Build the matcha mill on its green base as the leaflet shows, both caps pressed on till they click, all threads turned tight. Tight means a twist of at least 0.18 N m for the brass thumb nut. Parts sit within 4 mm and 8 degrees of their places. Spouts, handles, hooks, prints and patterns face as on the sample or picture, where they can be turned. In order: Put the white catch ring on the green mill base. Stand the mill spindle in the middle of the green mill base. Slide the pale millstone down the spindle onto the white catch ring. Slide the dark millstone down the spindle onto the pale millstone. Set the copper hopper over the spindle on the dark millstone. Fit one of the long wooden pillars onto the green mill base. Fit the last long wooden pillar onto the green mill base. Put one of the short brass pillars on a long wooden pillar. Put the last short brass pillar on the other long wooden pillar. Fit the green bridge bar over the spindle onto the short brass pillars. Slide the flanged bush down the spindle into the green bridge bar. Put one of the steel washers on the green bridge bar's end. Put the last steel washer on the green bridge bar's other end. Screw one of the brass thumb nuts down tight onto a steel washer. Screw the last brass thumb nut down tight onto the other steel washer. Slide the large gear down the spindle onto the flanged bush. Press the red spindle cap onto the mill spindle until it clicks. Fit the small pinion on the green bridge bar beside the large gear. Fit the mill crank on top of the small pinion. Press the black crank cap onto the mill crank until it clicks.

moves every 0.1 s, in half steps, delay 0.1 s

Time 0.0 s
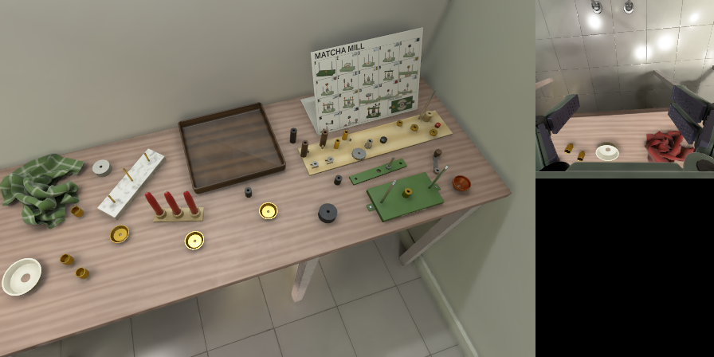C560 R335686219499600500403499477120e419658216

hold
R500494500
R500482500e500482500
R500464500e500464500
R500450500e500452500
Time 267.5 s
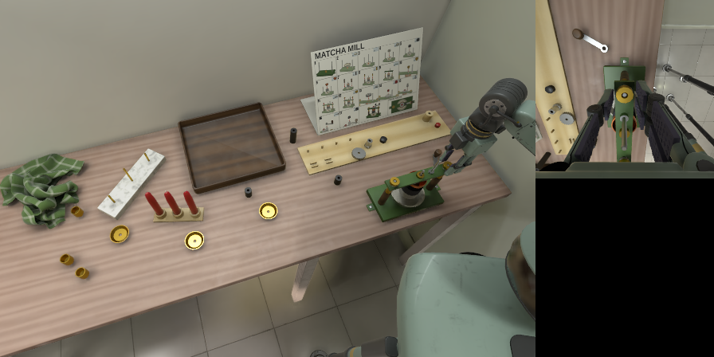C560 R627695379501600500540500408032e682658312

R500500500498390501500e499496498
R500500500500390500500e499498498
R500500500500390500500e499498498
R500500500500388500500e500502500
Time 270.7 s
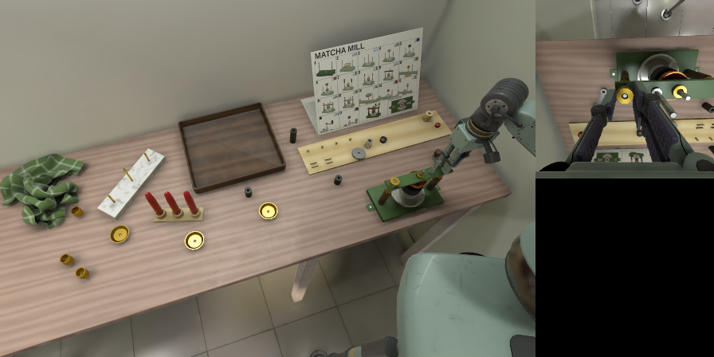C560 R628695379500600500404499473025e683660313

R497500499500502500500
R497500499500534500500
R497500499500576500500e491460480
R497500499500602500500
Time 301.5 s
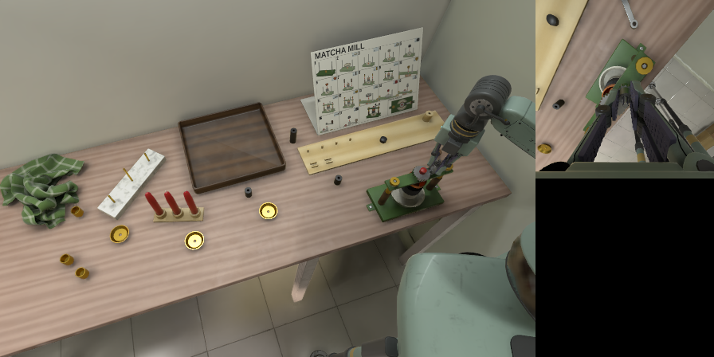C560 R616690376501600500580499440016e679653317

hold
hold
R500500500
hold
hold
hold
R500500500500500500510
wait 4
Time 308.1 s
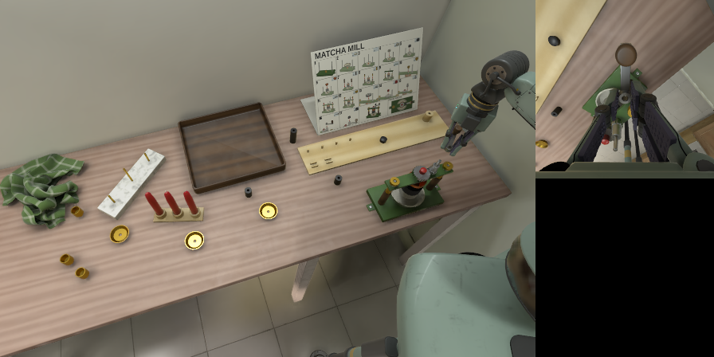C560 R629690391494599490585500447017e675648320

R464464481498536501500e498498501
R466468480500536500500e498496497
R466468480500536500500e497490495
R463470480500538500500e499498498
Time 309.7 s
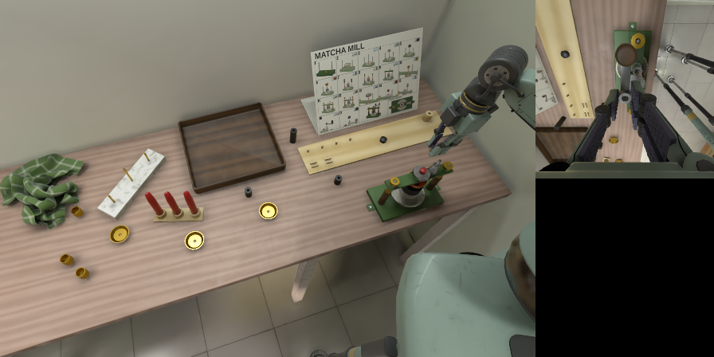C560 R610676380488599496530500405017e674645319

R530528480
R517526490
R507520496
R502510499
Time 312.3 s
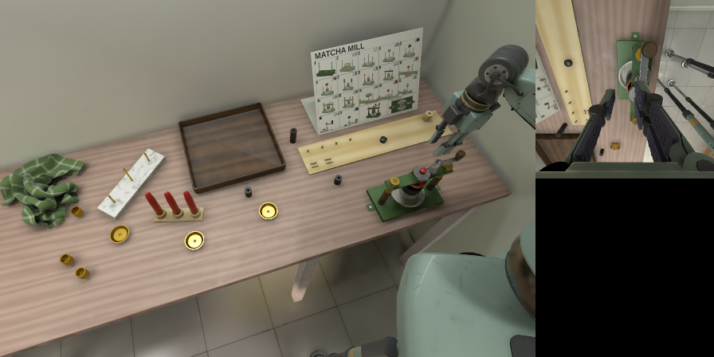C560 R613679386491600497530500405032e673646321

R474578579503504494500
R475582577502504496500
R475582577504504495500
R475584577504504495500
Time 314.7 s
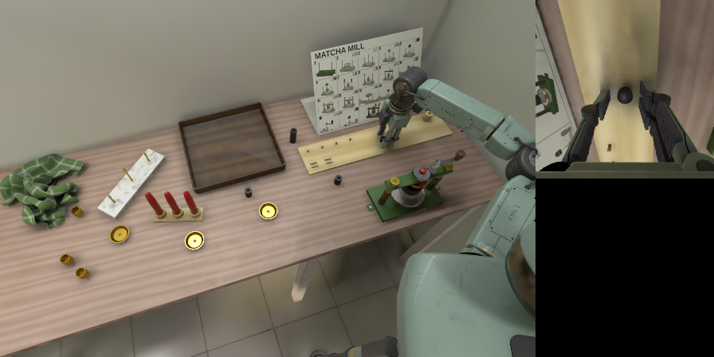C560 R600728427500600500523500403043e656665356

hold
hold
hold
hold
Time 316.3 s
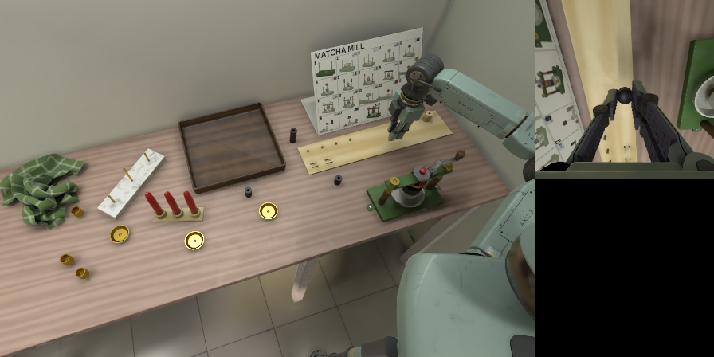C560 R602709418500600501523501403021e659656350

R519426420e537488451
R519426420e533492453
R519424420e530484448
R519424420
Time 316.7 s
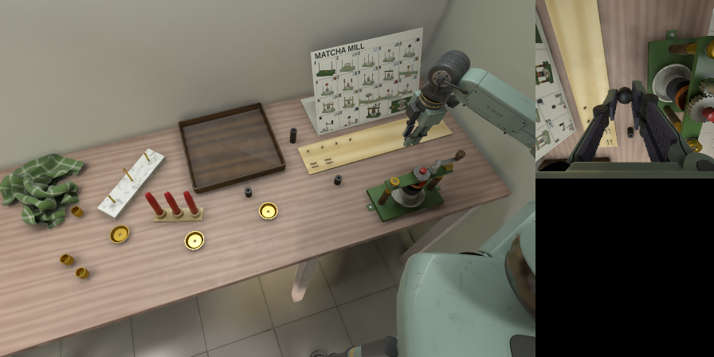C560 R606694401500600501523501403021e666652338

R519428420
R520434417
R520444415
R517464428
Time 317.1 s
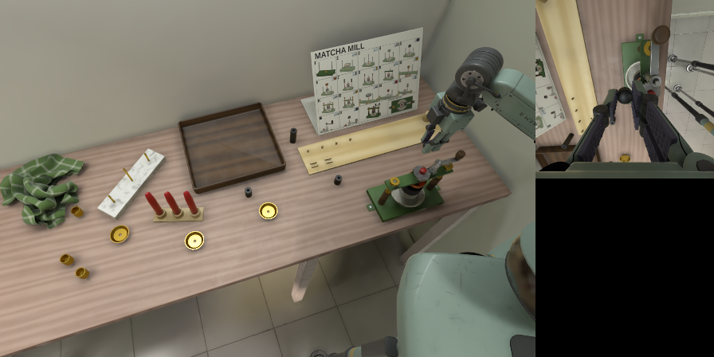C560 R610679384500600501523501403021e671645326

R513480446e517502465
R505492472
R501498490
hold
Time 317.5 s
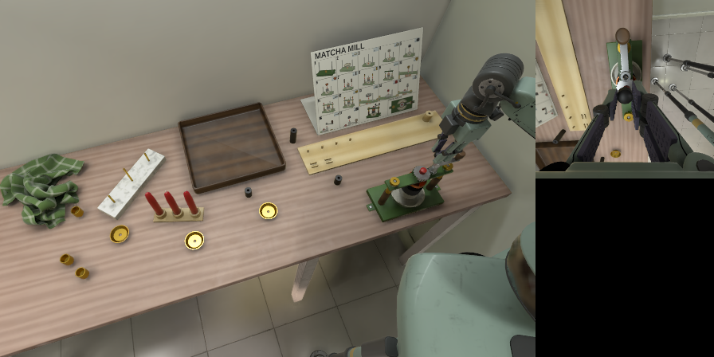C560 R612675375500600500523500403021e674645317

hold
R514512504
R524522505
R524528505
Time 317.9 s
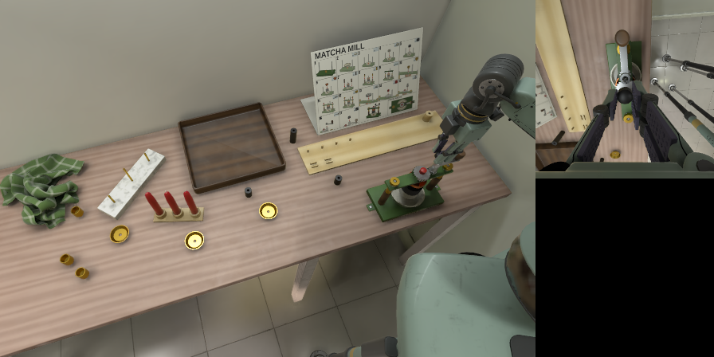C560 R613677375500600500523500403021e675645317

R514526504
R505522501
R503518501
hold
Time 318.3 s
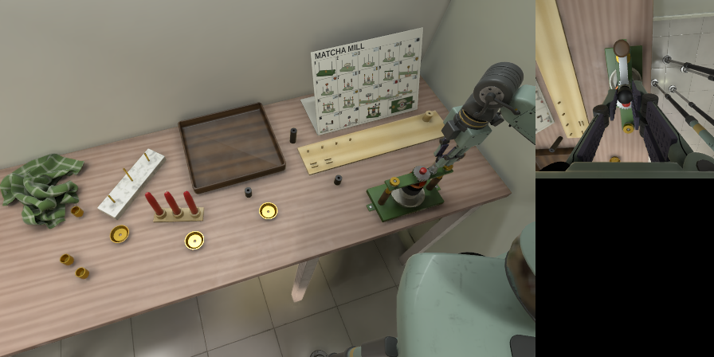C560 R616682376500600500523500403021e677649316

hold
R500500500
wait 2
R500504500
R500508500
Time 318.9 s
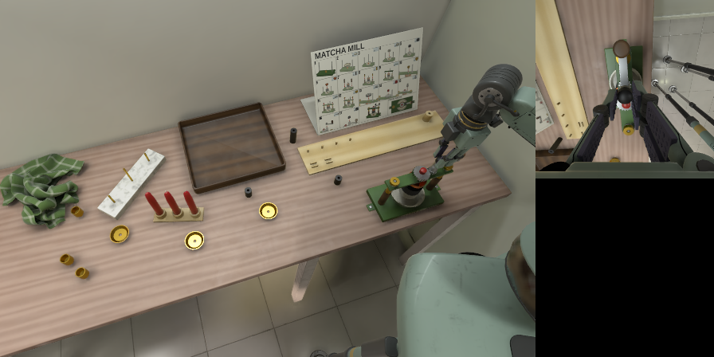C560 R616683376500600500523500403021e677649316

R500510500
R500508500
R500512500
R500514500
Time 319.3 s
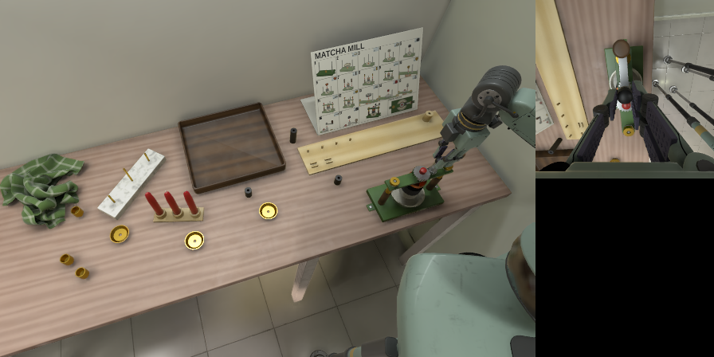C560 R616683376500600500523500403021e677649316

hold
hold
R500506500
R500498500
hold
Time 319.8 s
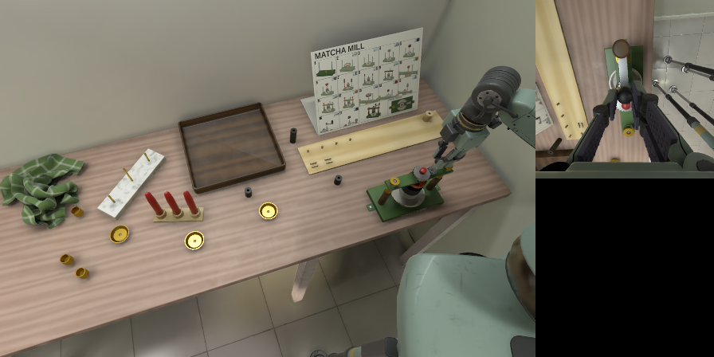C560 R616684376500600500523500403021e677649316

hold
R500498500500500500510
hold
hold
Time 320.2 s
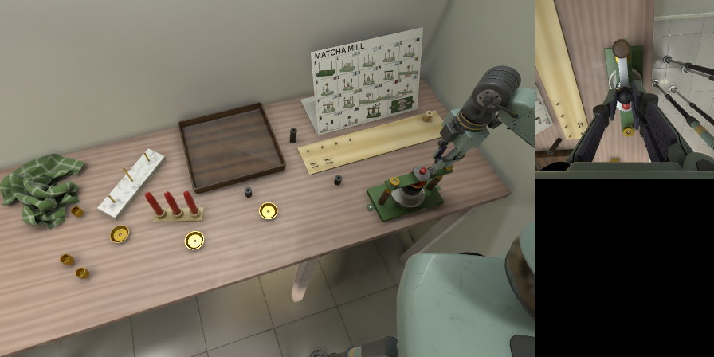C560 R616684376500600500523500403021e677649316

hold
R500496500
R500482500
R500462500
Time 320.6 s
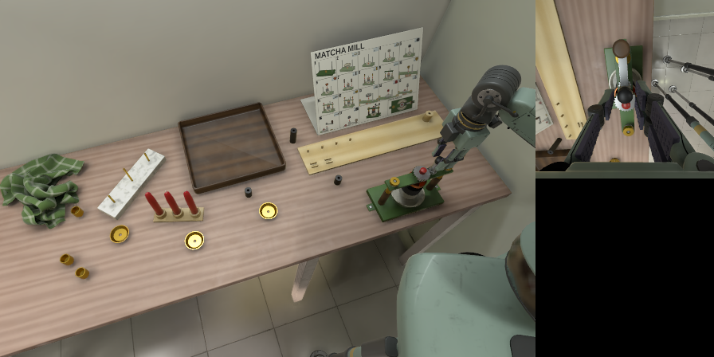C560 R616683376500600500523500403031e677649316

R500438500
R500422500e480470505
R500428500e481474506
R500448500
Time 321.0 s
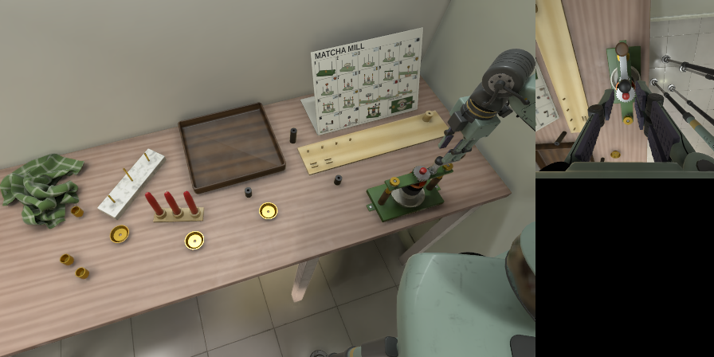C560 R616672376500600500523500403031e674644316

R500474500
R500492500
hold
hold
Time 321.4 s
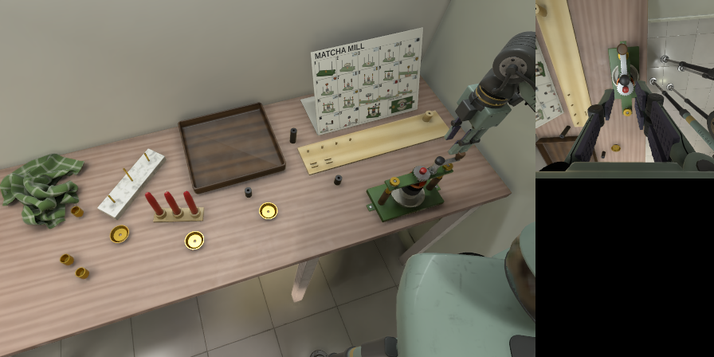C560 R616664376500600500523500403031e672641317

hold
hold
hold
hold
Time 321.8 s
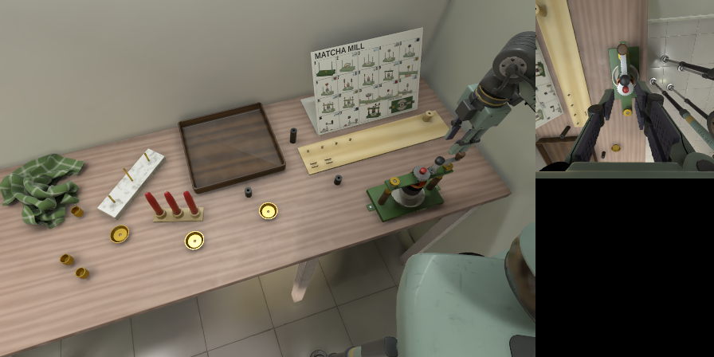C560 R616665376500600500523500403031e672641317

hold
hold
hold
hold
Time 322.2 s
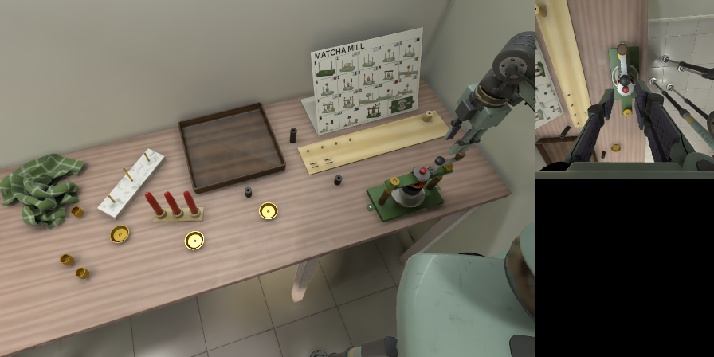C560 R616665376500600500523500403031e672641317

done
